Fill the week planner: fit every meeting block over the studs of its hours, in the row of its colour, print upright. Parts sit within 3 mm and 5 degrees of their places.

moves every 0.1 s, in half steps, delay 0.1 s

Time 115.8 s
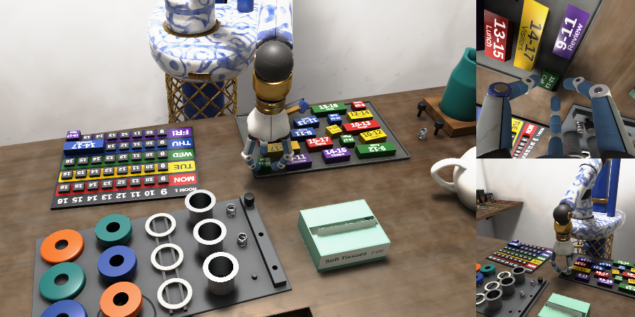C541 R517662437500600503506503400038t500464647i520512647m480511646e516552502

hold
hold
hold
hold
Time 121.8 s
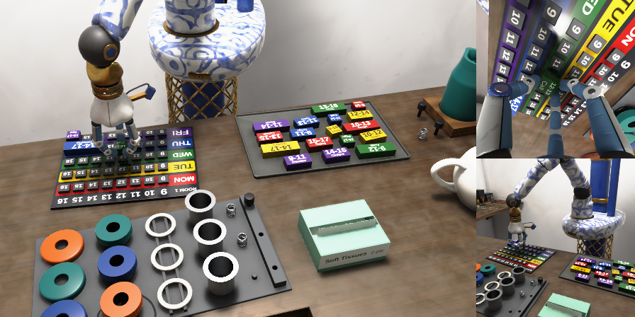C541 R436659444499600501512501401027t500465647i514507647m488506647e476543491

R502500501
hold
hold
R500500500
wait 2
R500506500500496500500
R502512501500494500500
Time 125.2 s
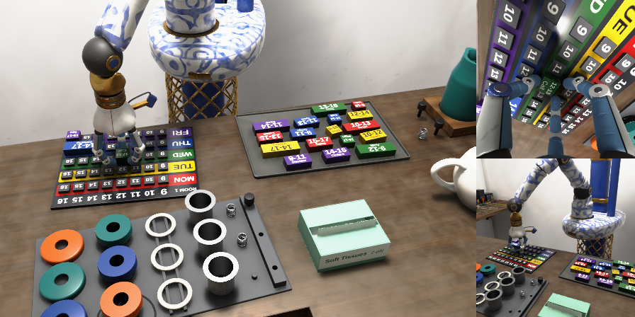C541 R437664444499600500515501401038t500465646i520511646m480511647e475546489

R506464505500496500500t500499500
R517460508500488500500t500499501
R545464520500466500500
R579474536503442500500
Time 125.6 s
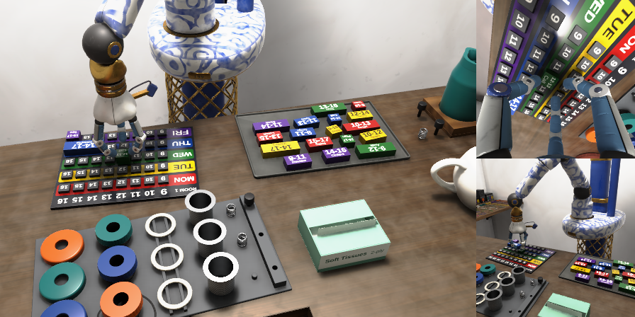C541 R438658445498600500517500402038t500465646i520511646m480511647e477541493

R604488548503424500500e536460551
R616496553504416501500
R623498557503412502500
R624500559503410502500
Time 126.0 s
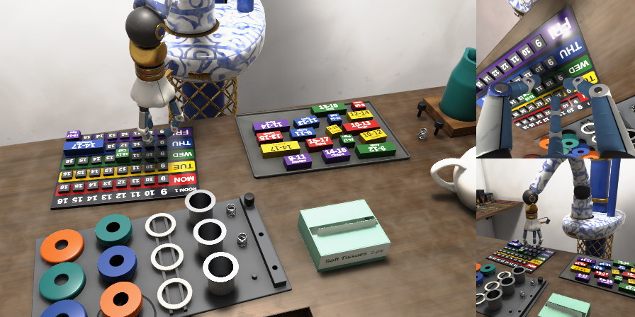C541 R460654454498600500567502426038t500465647i520511646m480511647e484532505

R625500557504410501500
R624500556503412500500
R623500557502410501500
R621500559502412501500e538492540
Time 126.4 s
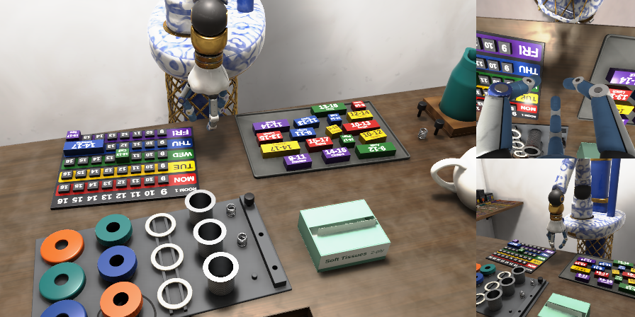C541 R488654466496600499599504487038t500465647i520511646m480511647e491526515

R623500557502412501500
R624500559500410503500
R623498557499412502500
R621500559500412500500
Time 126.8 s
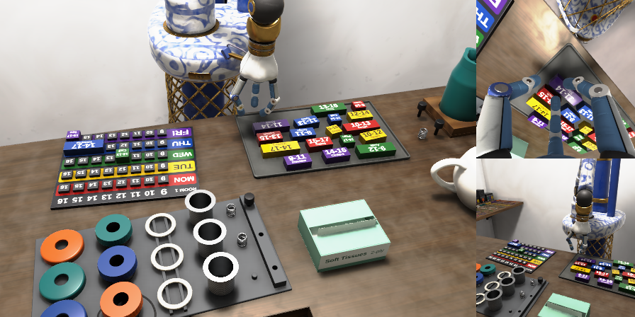C541 R516654478494600496584507554038t500465647i520511646m480511647e500525524

R621504556500412500500
R621508556500412500500
R615514554498416499500
R603520550498424499500e546526506
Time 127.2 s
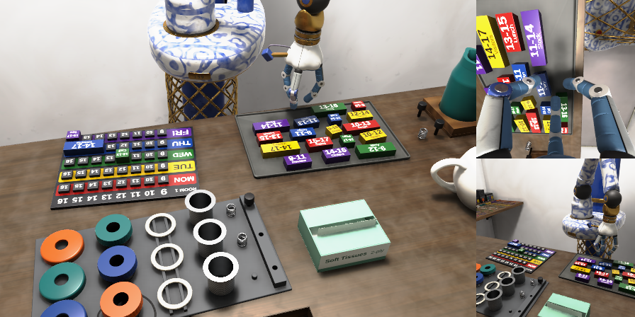C541 R540654489496600493539508592038t500465647i520511646m480511647e508528527

R580522537498442499500e540526504
R558522527500458497500e530522498
R532518515500476497500
R514514505500490497500
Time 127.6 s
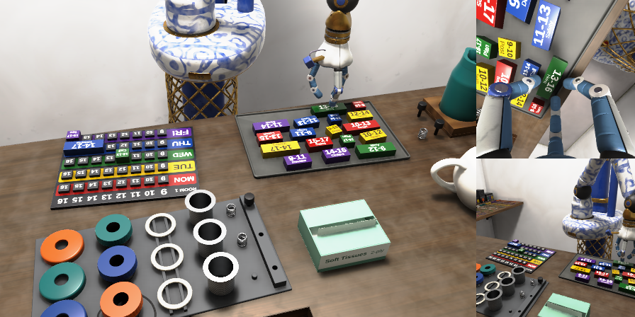C541 R563659499500600491484509598038t500465647i520511646m480511647e517533528

R504508501
hold
hold
R500500500
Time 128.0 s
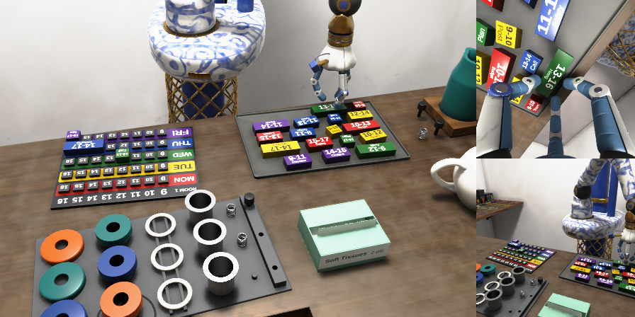C541 R565661500502600491479510597038t500465647i520511646m480511647e519535527

hold
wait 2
R498508499502500501500
R500514500
R500516500
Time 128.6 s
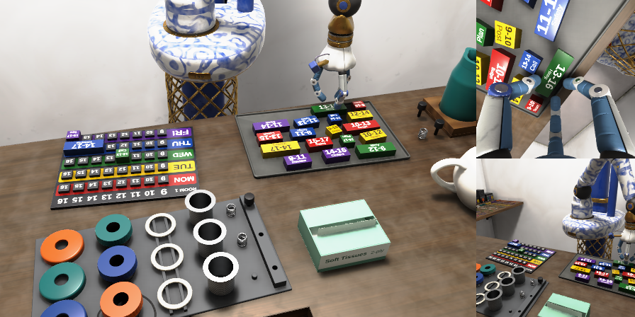C541 R565662500502600491479509597038t500465647i520511646m480511647e519535526

R500516500
R500512500
R500508500
hold
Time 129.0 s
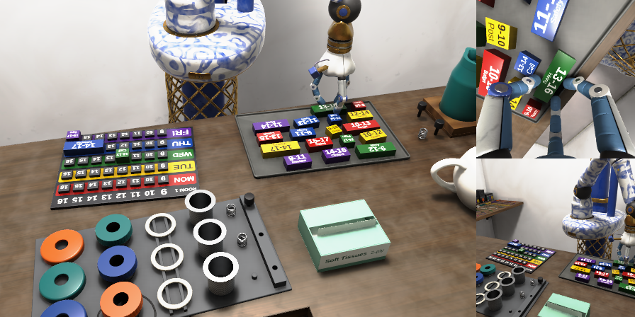C541 R565666500501600491479509597038t500464647i520511646m480511647e521537526

hold
R497502500m499501500
Rm499501499
hold
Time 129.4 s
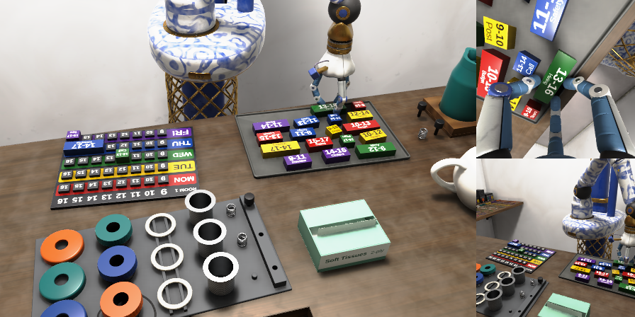C541 R565666500502600491479509597038t500464647i520511646m480511647e521538525

R500500500i500501501m499502500
Rt500502500i499500501m506497501
Ri494498501m506497501
Rt500501500m506496501
Ri494498501m506495500
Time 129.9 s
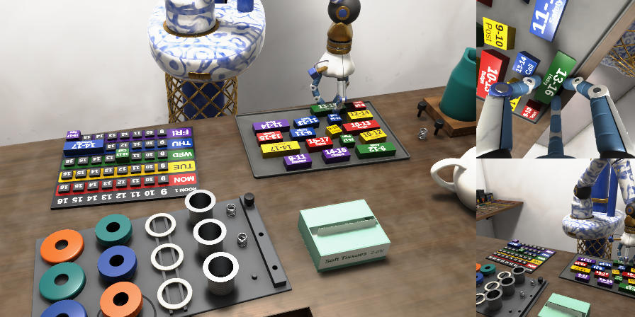C541 R565666500501600491479509597034t500466647i518510647m483510647e521537525

Rt500501499i493497500m506495499
Rt500502499i494496499m507494498
Rt500504499i495496497m506494497
Rt500505499i500498498m504495497
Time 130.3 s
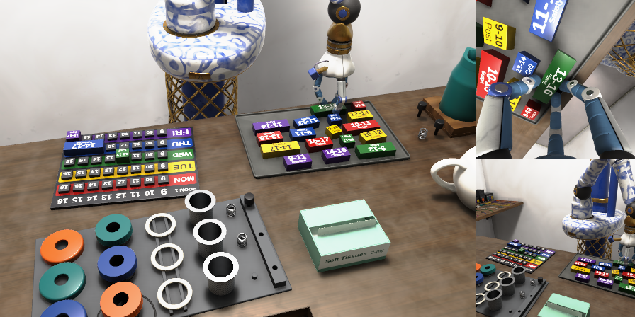C541 R565666500502600491479509597026t500464647i511508648m488507647e521538525

Rt500507498i506500499m499497497
hold
hold
hold
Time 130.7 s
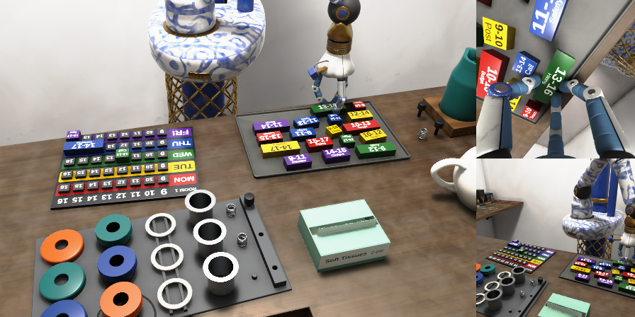C541 R565666500502600491479509597026t500465646i513507646m488507646e521538525

hold
R500492500
R500486500
R500482500
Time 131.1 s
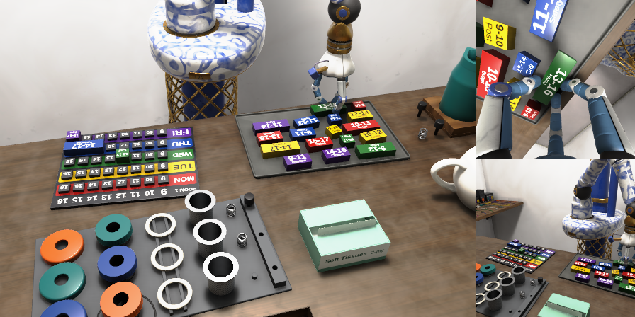C541 R565666500502600491479509597028t500466646i515508646m488508645e521537526

R500482500
R500484500
R498490499
R498494499
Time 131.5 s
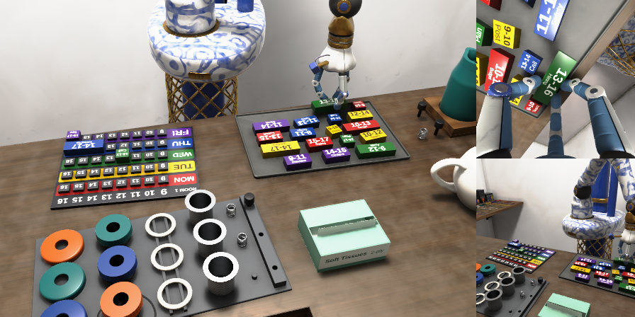C541 R565662500502600491479509597028t500466646i515508646m488508645e519535526

hold
hold
R500500500
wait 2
R500488500
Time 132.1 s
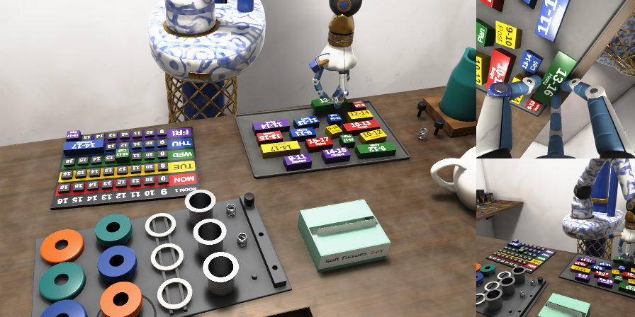C541 R565661500502600491479509597028t500466646i515508646m488508645e519535526

R498474499
R494462495500504500500
R485456486500510500500
R461464462499528502500
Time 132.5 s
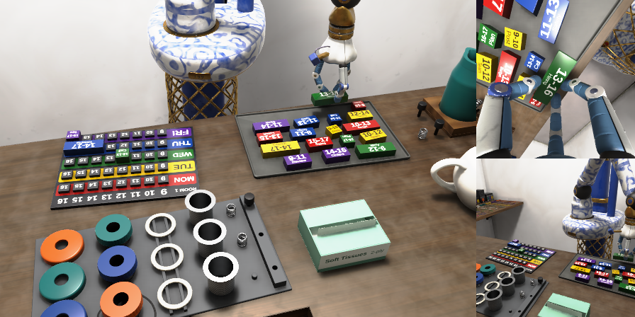C541 R564656499501600491481509598028t500466646i515508646m488508645e516532527

R431478439499546502500
R411490423500560500500
R397496414502570501500e474492482
R391500415500574503500e478498480
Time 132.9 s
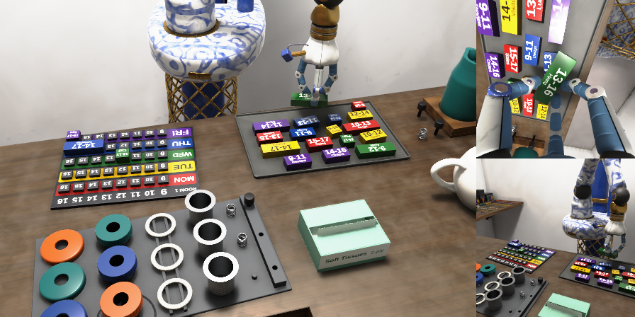C541 R550651487499600491513509599028t500466646i515508646m488508645e508528526

R390500420499574502500e477500474
R389498424499574502500
R389498428500574503500
R388500433500572503500
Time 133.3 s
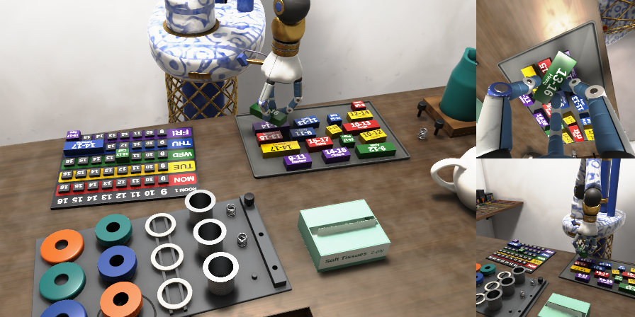C541 R522651468493600495570509571028t500466646i515508646m488508645e502527520

R385500436500574503500
R387500443500574503500
R387500447499572502500
R384500453499572502500e478518463
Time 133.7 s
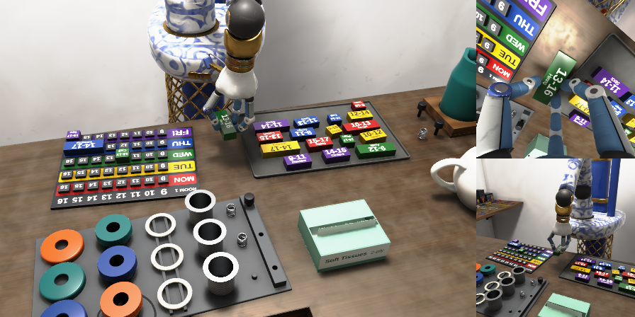C541 R496651455491600501597509521028t500466646i515508646m488508645e496530512

R382500456500574503500
R384500460500574503500
R381500463500574500500
R381500471500572500500
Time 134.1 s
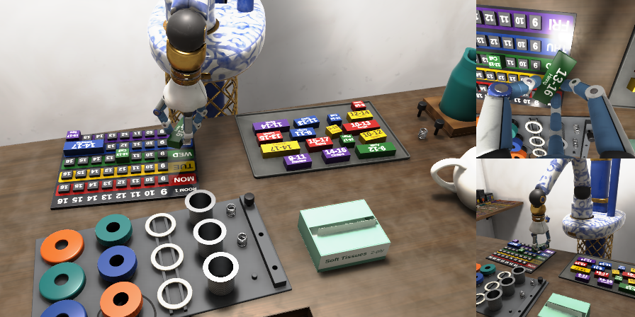C541 R469651447492599506593510465028t500466646i515508646m488508645e489534503

R379500477500572503500
R378504481500572503500e459536458
R380510485500572500500e455540457
R386518490500568500500
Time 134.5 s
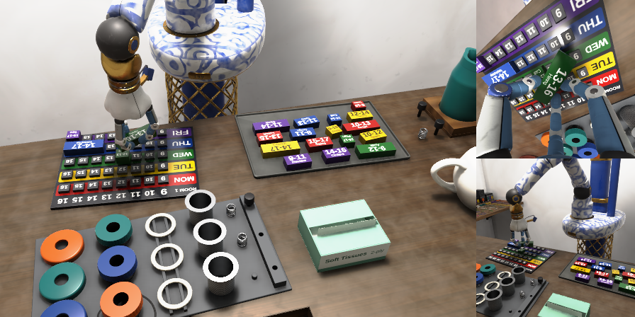C541 R442652442497599511560511420028t500466646i515508646m488508645e479541494

R394524493499562502500
R417524496499550502500
R439524500500536500500
R468518503498520499500
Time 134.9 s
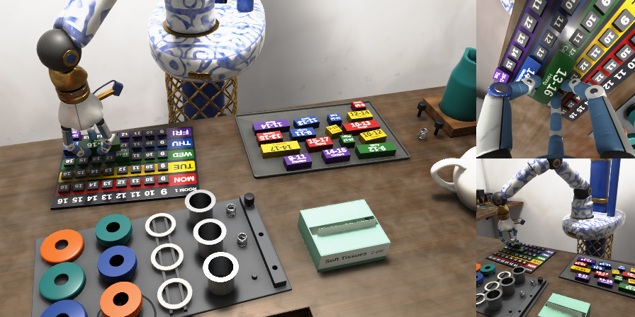C541 R421657442502599512520511403028t500466646i515508646m488508645e467550486

R487512500497508500500
R497508500
R500504500
hold
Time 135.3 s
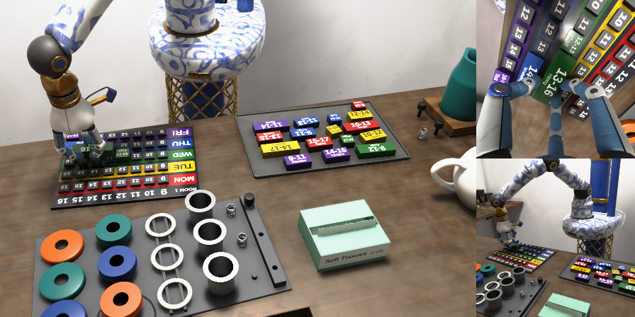C541 R418659442503599511514510401028t500466646i515508646m488508645e464553484

hold
hold
R500500500
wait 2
R500506500
R503512500501500498500
R503514500
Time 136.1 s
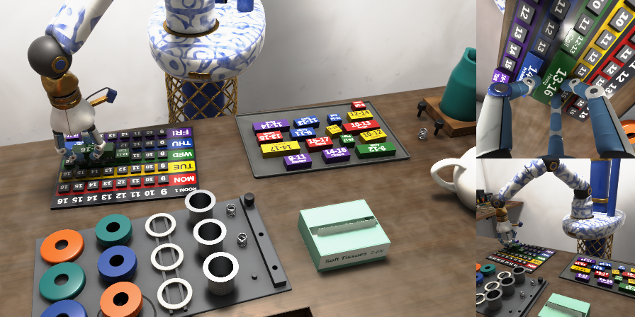C541 R418660442502599511514510401028t500466646i515508646m488508645e464553484

R502514501
R502510501
R502506501
R500504500
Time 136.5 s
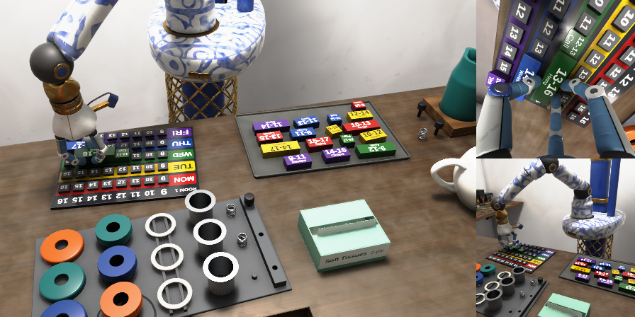C541 R419663442503599511514511402028t500466646i515508646m488508645e463555483

R500504500
hold
hold
hold
